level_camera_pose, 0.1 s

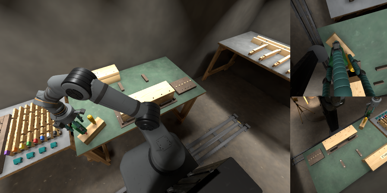R -421 688 299, 0 100 1, -83 0 55, 72. Base. Camera 866, 0 78 62, 100 0 0
R395672325500600501417500555072 B500500500

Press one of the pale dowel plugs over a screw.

R395661325500600501417500555072
